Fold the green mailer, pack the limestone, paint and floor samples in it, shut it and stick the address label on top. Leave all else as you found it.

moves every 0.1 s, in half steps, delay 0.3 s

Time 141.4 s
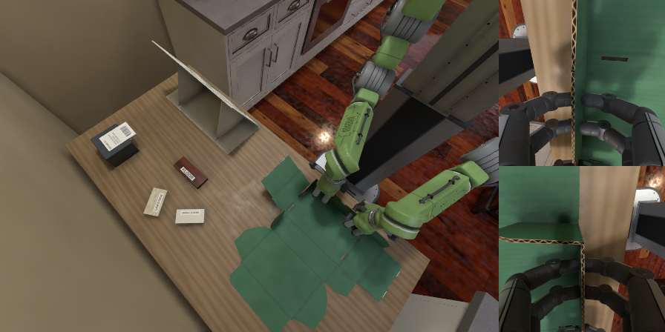C566 R575696312515599496570492571000t518492630i518506630m482506630r482491630e601631383 L596697289501598521430515430004t518507629i518487630m482486631r482505627e663629314

L552500460489502512500i500490501m500490500
L552500455488500509500i500496500m500497499
L552500455492500507500i500500499
L550500454
L548500453497500501500t500500499r500501500
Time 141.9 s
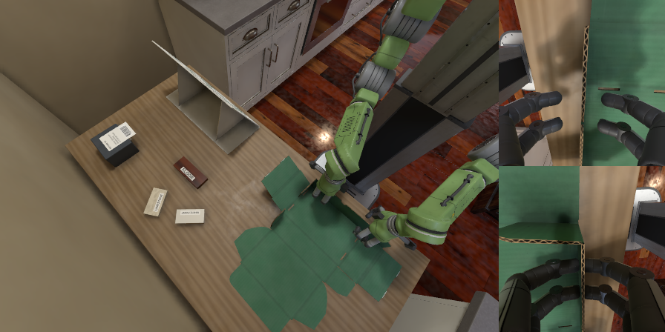C566 R575696312515599496570492571000t518492630i518506630m482506630r482491630e601631383 L607697280492599513429504430046t518530631i518468632m482468632r482529630e672630318

L542500457
L535500465
L519500481
L507500495
hold
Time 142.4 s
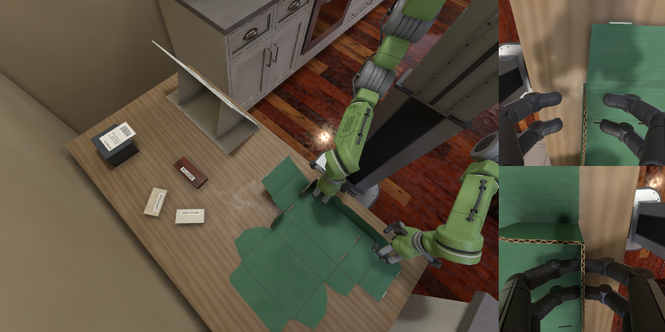C566 R575696312515599496570492571000t518492630i518506630m482506630r482491630e601631383 L619697268490599510429500430046t518531630i518469631m482469631r482531630e675631321

hold
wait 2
L477498483
L456498464500502500500
L439498458
L431500464
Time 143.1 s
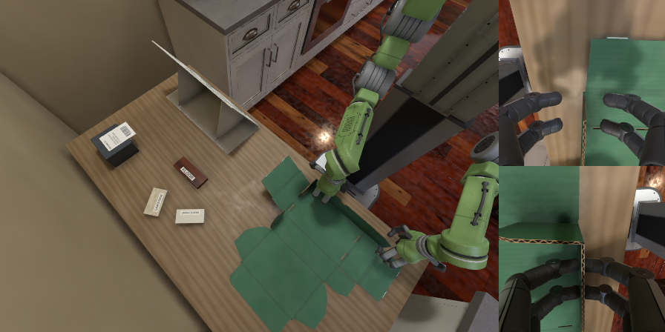C566 R575696312515599496570492571000t518492630i518506630m482506630r482491630e601631383 L621697266490599510429500430046t518531630i518469631m482469631r482531630e675631320

L422498480
L420496497
L427498522m500502500
L436498543
L456498560m500502500
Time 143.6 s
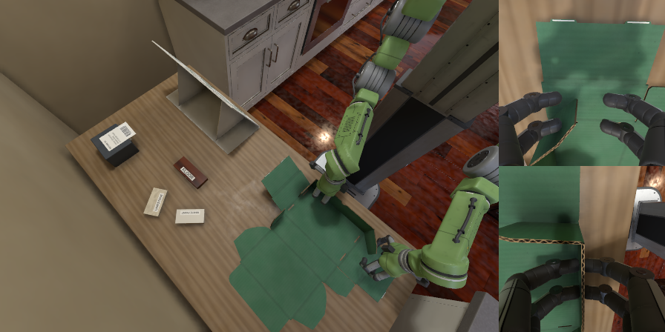C566 R575696312515599496570492571000t518492630i518506630m482506630r482491630e601631383 L606697258491599511428501431046t518531630i518469631m482468631r482531630e662630307

L475498564
L490500544
L498500520
L501500507
hold
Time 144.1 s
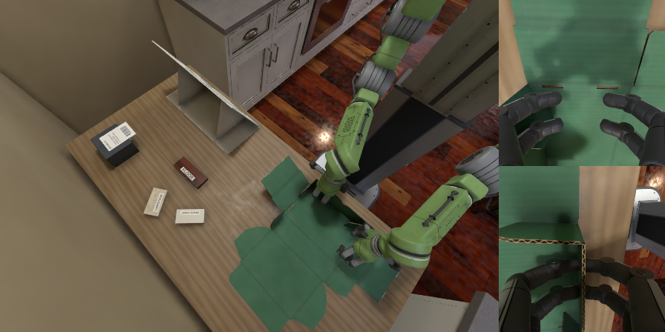C566 R575696312515599496570492571000t518492630i518506630m482506630r482491630e601631384 L590697267491599510428500431046t518531630i518469631m482470631r482531630e657629308

Lm500500499
hold
L503498499m500499499
L500492496503492499500m500498500
L497486489505480498500
L493480483508472498500
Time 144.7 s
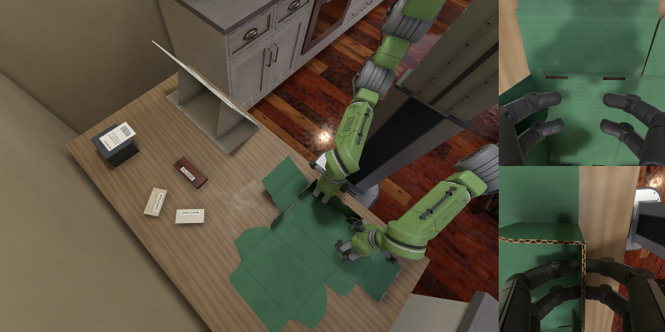C566 R575696312515599496570492571000t518492630i518506630m482506630r482491630e601631384 L588697271490599510428500431046t518531630i518469631m482470630r482531630e658629309

L492476482511468497500m500499501
L492476482512466495500
L493476480512466495500
L494478478511466497500
L495482477509464496500
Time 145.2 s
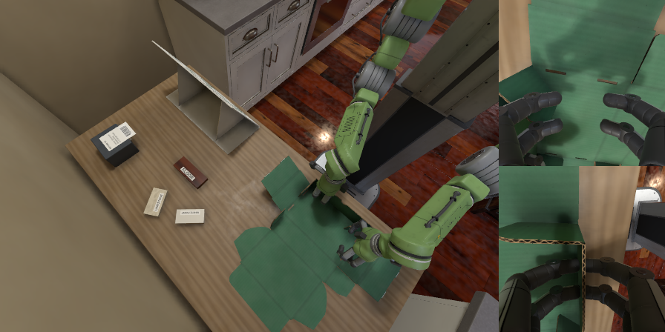C566 R575696312515599496570492571000t518492630i518506630m482506630r482491630e601631383 L587693268490598514443506418046t518531630i518469631m482469630r482531630e655627306

L497486476509464496500
L498490474509466496500
L500494470509466496500
L498494470508466498500
L499494472509466496500
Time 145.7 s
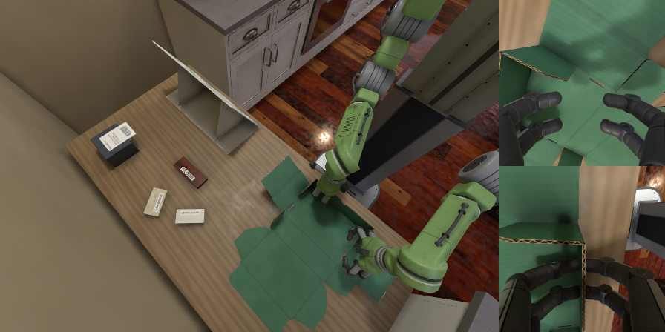C566 R575696312515599496570492571000t518492630i518506630m482506630r482491630e601631384 L585688262488597520473517405046t518531630i518469631m482468631r482531630e651623300

L501494473509466496500
L500494470509464496500
L499494472509464496500
L499492472508464498500
L501494473508466498500
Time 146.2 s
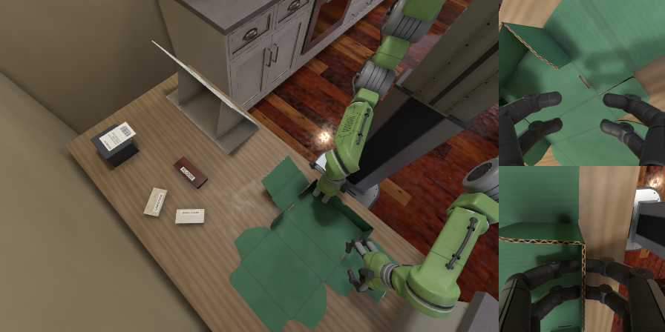C566 R575696312515599496570492571000t518492630i518506630m482506630r482491630e601631384 L585686254484596525506526404046t518531630i518469631m482468631r482531630e648619293

L502494471509466496500
L500494470509466496500
L500494470507466495500
L499496472509466496500
L500510470510470499500
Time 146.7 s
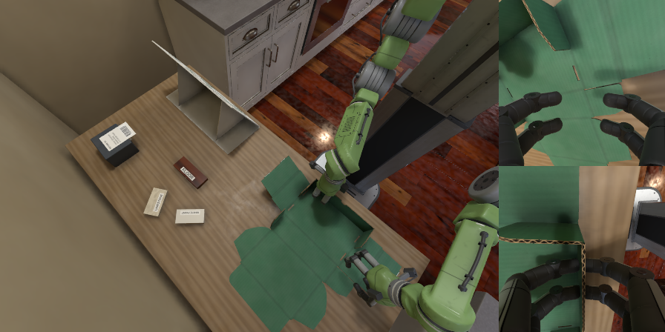C566 R575696312515599496570492571000t518492630i518506630m482506630r482491630e601631384 L584685246479594527539533414046t518531630i518469631m482468631r482531630e647616287

R501502503499500497500 L499526468509478500500
R500498504497500496500 L499538472507486504500
R497492505496500495500 L501546478504494505500
R497486505491500491500 L501544489
R496482507489500487500 L501534498
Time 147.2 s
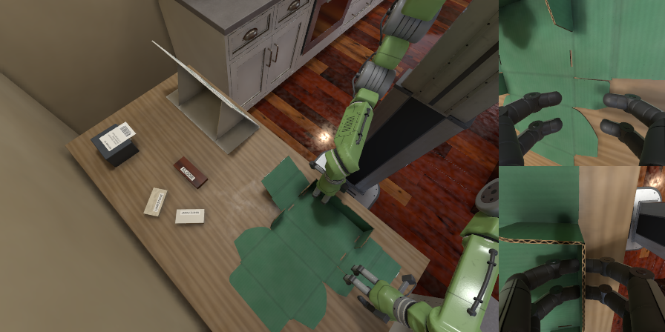C566 R575696312515599496570492571000t518492630i518506630m482506630r482491630e601631384 L584686238474592529561539431046t518531630i518469631m482468631r482531630e645613280

R495482509489500487500 L499526506
R495484509488500489500e502506505 L495522509e496500500
R497488505491500491500 L485516519e493506505
R498494504i500475480m500474478 L476508528e491508513
R499496502497500496500 L472504530e490506515
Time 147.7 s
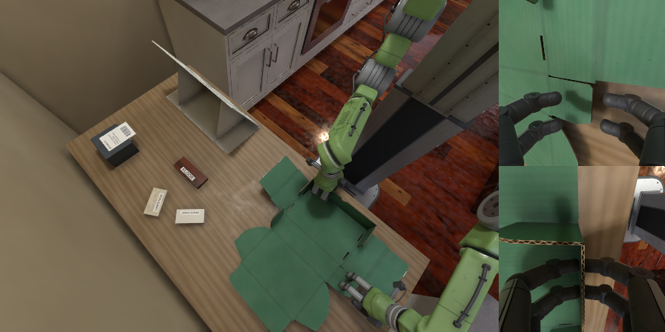C566 R574693313522597489570492571000t518492630i518506630m482506630r482491630e602630386 L583697234471591531563542435046t518531630i518469631m482468631r482531630e642612274

L476502528
L485500519
hold
Rm500474476
hold
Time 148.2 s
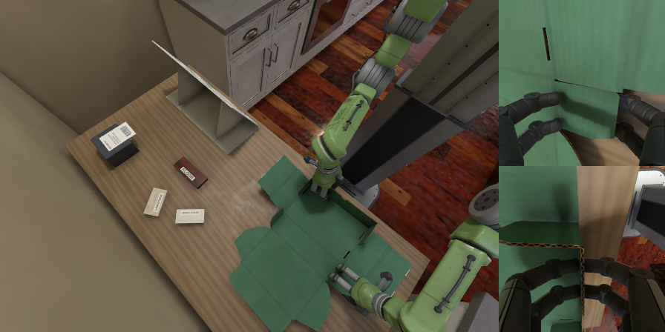C566 R574691314527595484569493572000t518492630i518506630m482506631r482492631e602631387 L577701240471591530563542434046t518531630i518469630m482468631r482531630e640614277

R502502501501500498500 L502498501
R504508497505500503500 L501494503m500501500
R506514497508500507500 L498490504
R507516495510500510500 L497486505498500499500
R507518495512500511500 L496484507
R506516497510500510500 L489476512494500494500
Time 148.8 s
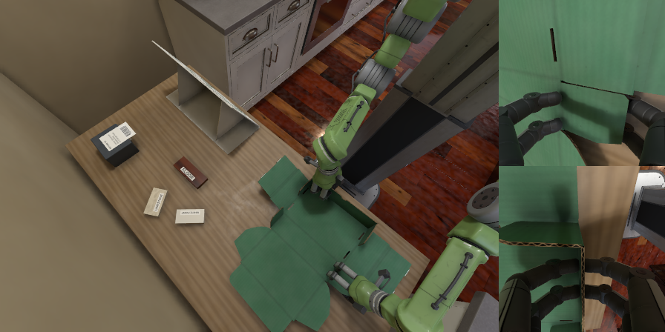C566 R574691314526595485569492572000t518492630i518506630m482506631r482492631e602631386 L577701241471591530563542434046t518531630i518469631m482468631r482531630e640614278

R505512498510500507500 L480470523488500489500t500499500
L469470536482500483500r500499500
L460478544477500479500
L453496552475500475500
L451512553473500474500
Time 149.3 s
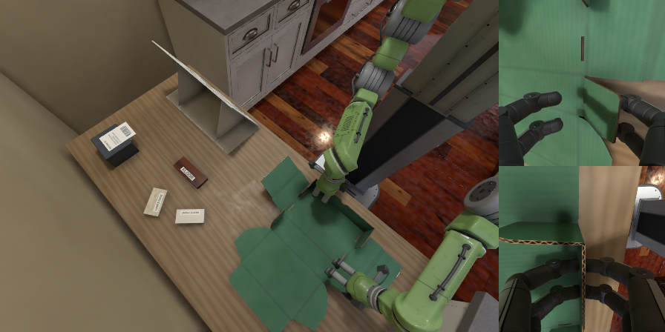C566 R575696312517598494570492571000t518492630i518506630m482506630r482491630e601632384 L574696243474593527564537433047t518532630i518469631m482469631r482532631e639614282

L454530550477500479500
L460542544484500484500t501499500
L475538530t500499500
L487524516496500498500
L498512508t500501500
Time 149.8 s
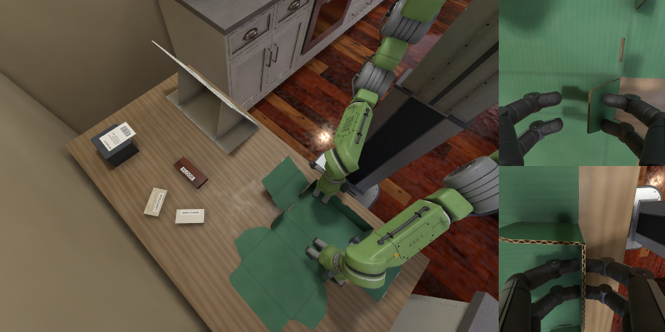C566 R575696312516599495570492571000t518492630i518506630m482506630r482491630e601632384 L563695254495600505569508428046t518531630i518469631m482469631r482531631e628612292

Lt500501500r500499500
hold
hold
L516476500504500505500
L532450499508500507500
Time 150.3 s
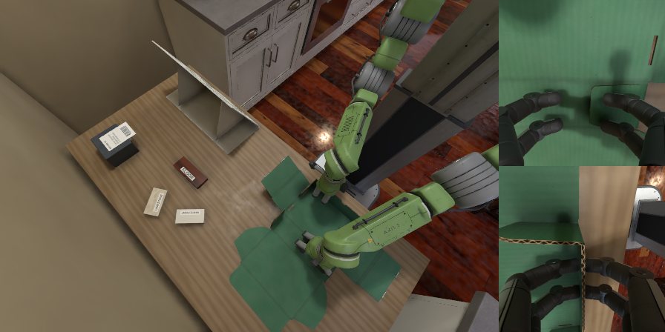C566 R575696312516599495570492571000t518492630i518506630m482506630r482491630e601632384 L558703260500600500569499428046t519531630i518469631m482469631r482531631e621610293

L553434499510500510500e574528515
L567430498512500511500
L579434493514500512500
L585444490516500513500
R502502501502500501500 L588460480517500511500r500501500
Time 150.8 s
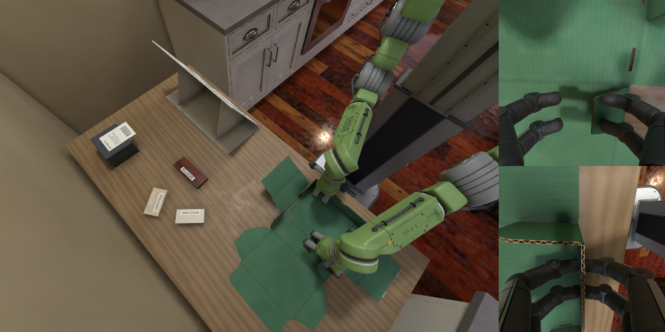C566 R575696312516599495570492571000t518492630i518506630m482506630r482491630e601631384 L564694260495600504569506428046t518531630i518469631m482469631r482531631e632615296

L590476472515502510500
L592490461513502509500
L594502453513500509500
L591510449513500509500
L588516452511500508500
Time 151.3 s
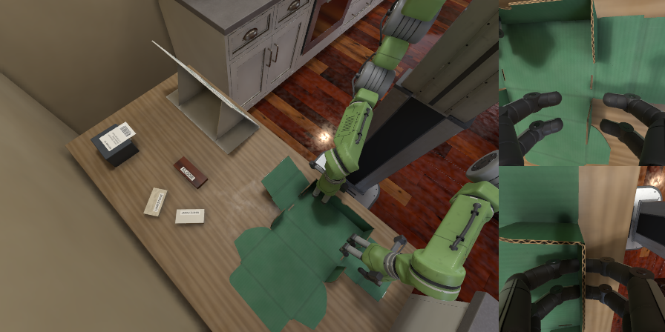C566 R575696312516599495570492571000t518492630i518506630m482506630r482491630e601631384 L587681256483597517567524430046t518531630i518469631m482469631r482531631e653618299

R501502503 L579528454509500509500
R501500503501500498500 L568542462510500507500
R500496504497500496500 L549546472506500506500
R497492505494500494500 L530544482
R496486507491500491500t500516487i500475481m500474475 L515538494500500500500
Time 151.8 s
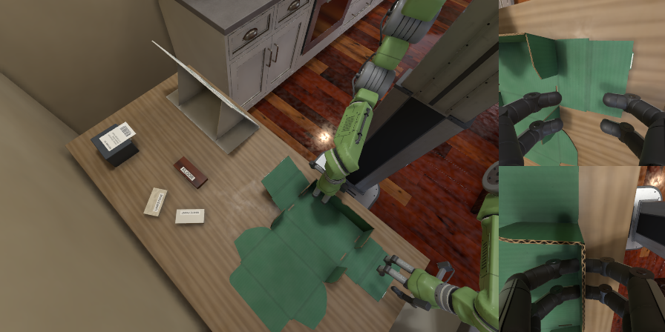C566 R575696312516599495570492571000t518492630i518506630m482506630r482491630e601631384 L610684243473592527564538433046t518531630i518469631m482469631r482531631e662619295

R495482509489500487500 L503530504
R493480508489498487500 L496526507
R493484508490500490500 L492522511
R497488505493500492500 L482514520
R498494504497500494500 L475506530
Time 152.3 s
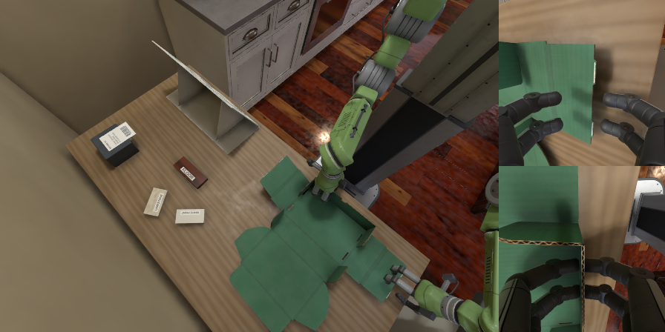C566 R575693313522597489570492571000t518492630i518506630m482506630r482491631e602631386 L618696239471590531562543435046t518531630i518469631m482469631r482531631e663622290

R499498502497500496500 L472500530
L476498528r500499500
R502498501 L486498517
L496498507
hold
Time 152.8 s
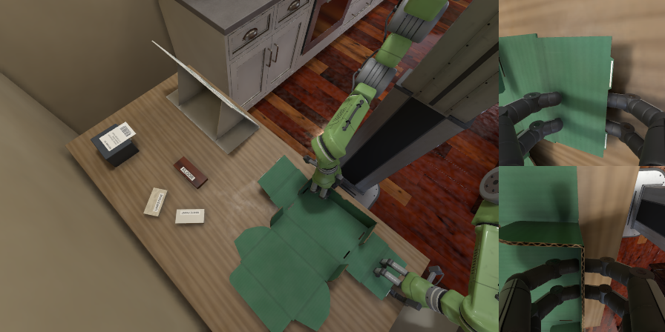C566 R574691314527595484569493572000t518492630i518506630m482506631r482492631e602631387 L612699244471591531563542435046t518531630i518469630m482469631r482532631e662623293

hold
R503506499504500502500 L500492504498500499500
R506512497508500507500t500516488m500474474r500526478 L497486505495500497500i500499501
R507516495510500510500 L496480507496500495500
R506518497512500511500 L493476508494500494500
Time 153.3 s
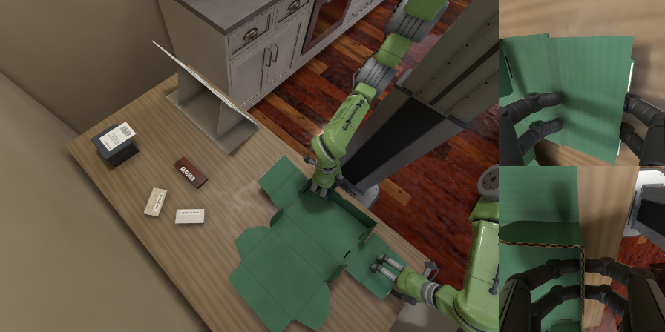C566 R574691314527595484569493572000t519492630i518506630m482506631r482492631e602631387 L610699246471591531563542435046t518531630i518469630m482469631r482531631e662624294

R506518497511500508500 L490470510492500493500
R506516497510500507500 L485462519490500490500
R503508499506500506500 L471448532484500484500
L460438544481500481500t500499500
L450438555484500484500i500501499
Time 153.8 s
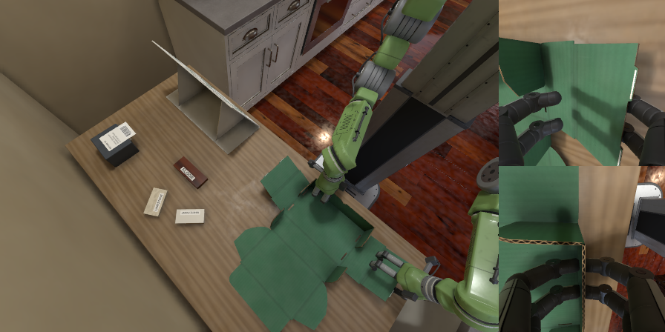C566 R575696312518598494570492571000t519492630i518506630m482506630r482491630e601631384 L609693248476594525565534432047t518531631i518469631m482469631r482531631e662623298

R501502503 L444444561490500490500i500502499m500503499r500497499
L444448561495502493500t500497499i500506498m500507498r500493498
L449448552497502496500t500495499i500508498m500510497r500491497
L469440531t500497499i500505499m500505498r500494498
L492436511t500502500i500495501m500494501r500504501e490480497
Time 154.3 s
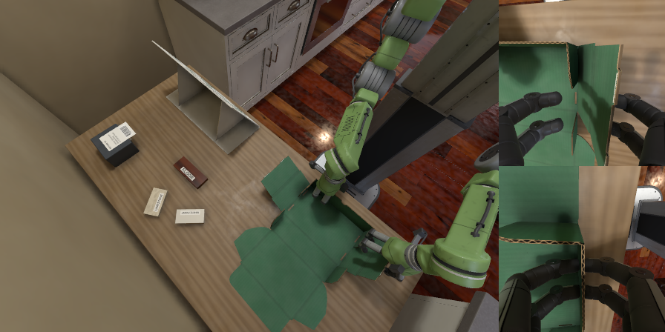C566 R575696312516599495570492571000t519492630i518506630m482506630r482491630e601631384 L598679259488599511569516429046t518531631i518469630m482470631r482531631e660619306

L502458501t500504501r500507502
L503484499t500503501m500493502
Lr500502500
hold
L498502499t500499500i500503500m500503500r500497500
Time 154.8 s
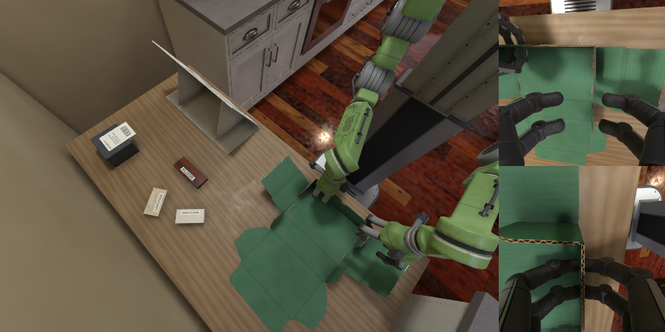C566 R575696312516599495570492571000t519492630i518506630m482506630r482491630e601631384 L591664266490599509568514428044t518531630i518470630m482471630r482530631e658614307

L483510486498500504500t500497500i500505500m500505500r500495500
L464518469493500508500t500497500r500495500
L448524453491500513500t500494500i500505500m500505500r500495500
L437530445489500517500i500505500m500505500r500495500
L433534439490500515500i500505500m500505500r500495500
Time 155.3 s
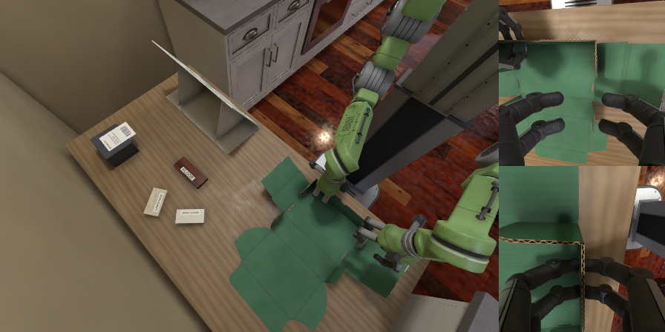C566 R575696312516599495570493571000t519492630i518506630m482506630r482491630e601631384 L588666264488599509568514428041t518529631i518472630m482472630r482528631e656614306

L434536437491500513500t500498500i500505500m500505500r500495500
L435538435492500511500t500497500i500504500m500505500r500495500
L437540436492500511500t500497500i500504500m500505500r500495500
L442544439492498511500t500496500i500504500m500505500r500495500
L452548446492498511500t500496500i500504500m500505500r500495500
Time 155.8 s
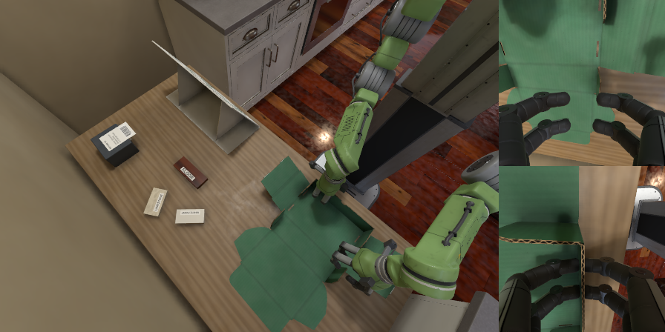C566 R575696312516599495570492571000t519492630i518506630m482506630r482491630e601631384 L570675248477597502566517427028t518523631i518479630m482480630r482521630e646616297

L466548461492500511500t500496499i500504500m500505500r500495500
L481544476490500510500t500496499i500504500m500505500r500495500
L494526490t500496500i500504500m500505500r500495500
L501508498t500496500i500504500m500505500r500495500
Lt500496500i500504500m500505500r500495500
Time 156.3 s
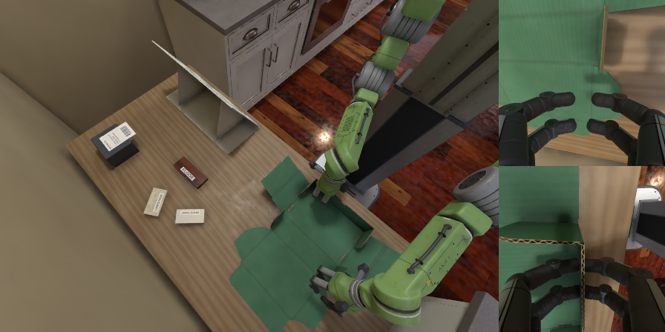C566 R575696312516599495570492571000t519492630i518506630m482506630r482491630e601631384 L557687235470595498565519426018t518518631i518484630m482486630r482514630e634613286

Lt500496500i500504500m500505500r500495500
Lt500496500i500504500m500504500r500496500
R501504503 L502502501t500496500i500504500
R501506503 L506512506t500496500i500505500
R501510503 L509520512t500496500r500497499
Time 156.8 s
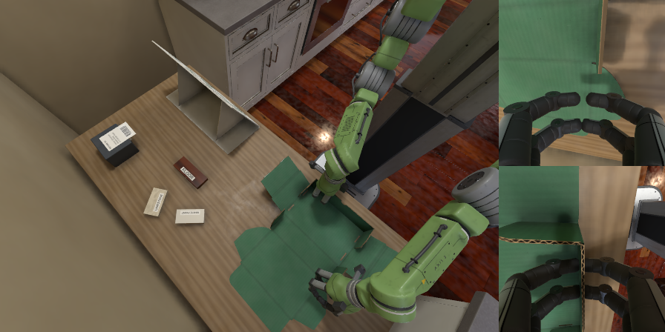C566 R575696312516599495570492571000t519492630i518506630m482506630r482491630e601631384 L556690233468594495564518426004t518511630i518491630m482493631r482507631e634614286

R501512503 L519508519t500499499i500502499m500504498r500496498
L525490525502500501500t500497498i500505497m500507496r500493496
R503512504 L529478527504500497500t500498498i500503498m500506497r500494497
L530472528506500494500t500498499
L533474532508500493500
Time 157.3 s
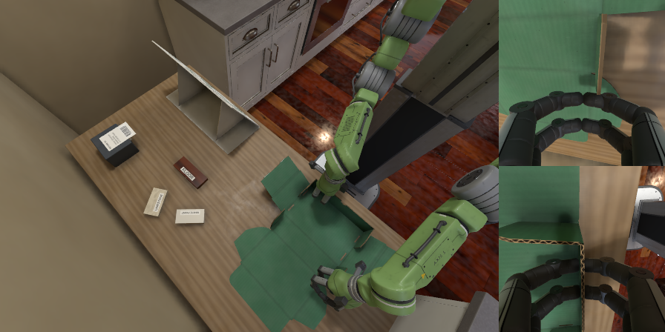C566 R575696312515599495570493571000t519492630i518506630m482506630r482491630e601631384 L560692236467594495564518426000t518508631i518494631m482494631r482506632e636616288

L536480533510500490500m500504497r500495497
Rt500516487i500475479m500474480r500525480 L537488536512500486500t500492495i500512492m500514491r500486491
L538494539516500484500t500486490i500521484m500522482r500478482
L539502542518500483500t500484487i500525478m500526476r500474476
L539508542518500484500t500486489i500523481m500523480r500477480
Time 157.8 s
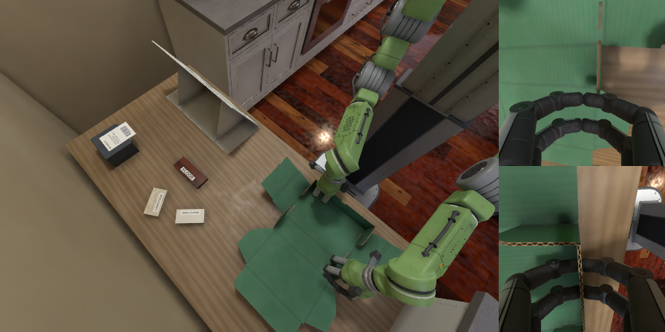C566 R575696312515599495569493572000t519492630i518506630m482507629r482492630e601631384 L568685244473596500566519427000t518507630i518495630m482494631r482506631e643618294

L540512544514500487500t500485487i500524479m500524478r500476478
L540514544509500491500m500523478
L538514543t501486487i500523479r500477478
L538514543t501489491i500519484m500518484r500482484
L538516543t501493494i500514489m500513489r500487489
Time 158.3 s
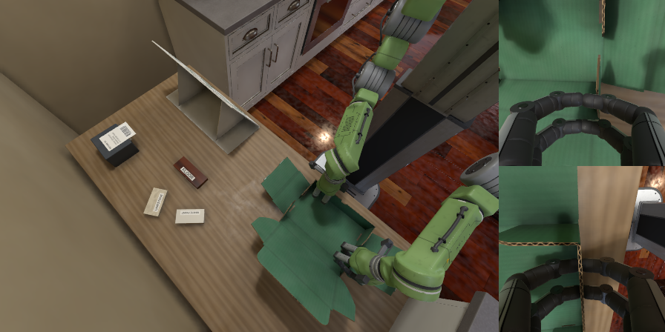C566 R575696312516599495569493572000t519492630i518506630m482507630r482492630e601631384 L578684255485598512568519429000t518506629i518495630m482495629r482505630e645617296

L536516542t500498498i500507495m500507494r500493494
L533520536t500502500i500500499m500501499r500499499
R502508501 L528520529t500504502i500497501m500498501r500502501
R502506501 L517524518t500503501m500498501r500503501
R502504501 L505524507
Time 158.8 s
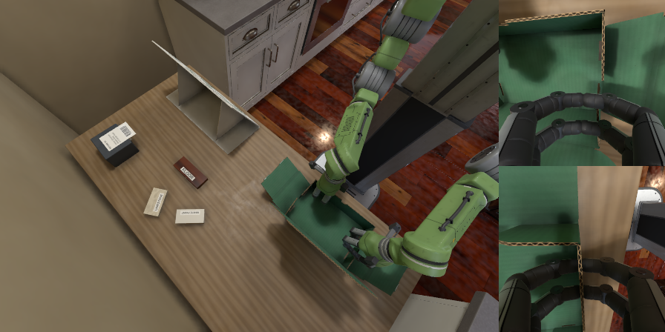C566 R575696312516599495569493572000t519492630i518506630m482507630r482492630e601631384 L587686265486598513568519429000t519506628i518496628m482495628r482505628e655621305

L501520503t500493496i500509494m500509494r500494496
Lt500486491i500519485m500519485r500485489
Lt500484488i500522481m500522480r500481484
Lt500489493i500517487m500517487r500485489
Rt500513491i500480485m500480486r500520486 Lt500494496i500511492m500511493r500490494
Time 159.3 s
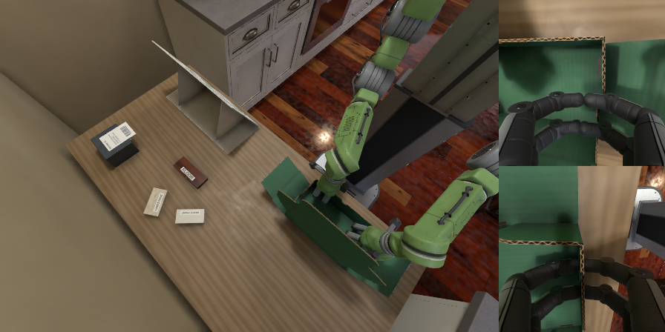C566 R575696312516599495570493571000t519492630i518506630m482506630r482492630e601631384 L590690269486598512568519429000t519507628i518496628m482493628r482505626e659623308

R499502502t500505497i500492496m500492496r500508496 Lt500498499i500506497m500506498r500496499
Rt500499500i500500501m500499500r500500501 Lt500502501i500499500m500500501r500502502
Rt500498500i500501500m500501500r500499500 Lt500504502i500496502m500497503r500504504
Rt500498500i500502500m500502500r500498500 Lm500498502r500504503
R499492502t500498500i500502500m500502500r500497500 Lt500498499i500503498m500505498r500498500
R499476502t500494500i500507500m500507500r500494500 Lt500490494i500515490m500517489r500487493
R500454500t500490501i500512500m500513500r500490500 Lt500484489i500523482m500525481r500479485
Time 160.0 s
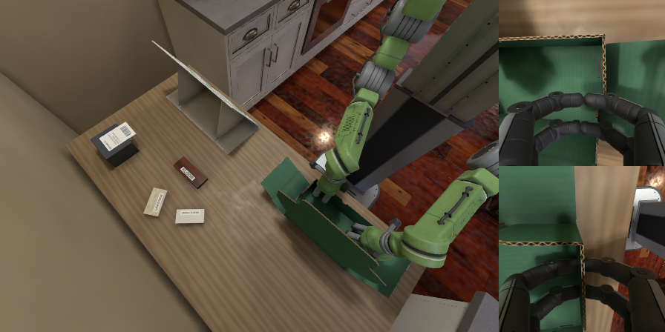C566 R575696312516599495570492571001t519490630i518507631m482508630r482491630e601631384 L590690269486598512568519429000t519509629i518493629m482492628r482506626e659623308

R497438501t500493500m500513499r500492500 Lt500485490i500522483m500525481r500478484
R485438506503504499500m500507500 Lr500477483
R471450512503512499500m500501500 Lm500525482r500476483
R448470517504522497500 Lt500485490i500523483
R428488524504530497500 Lm500526481r500476482
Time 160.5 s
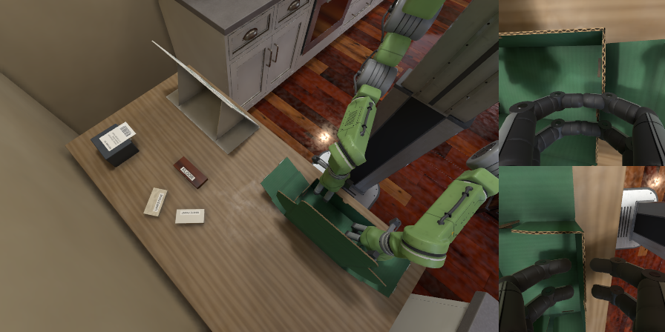C566 R574685313515599495571492570022t519480631i518518631m482521630r482481630e601629384 L590690269486598512568519429000t519506627i518496627m482494627r482505627e659622308

R417496528505536498500 Lr500475481
R414498528505536498500 Lt499485489i500524482m500526480
R413498530505536498500 Lm500527480
R413498530504536500500 Li500524481
R414498528504536500500 Lt500484489r500474480
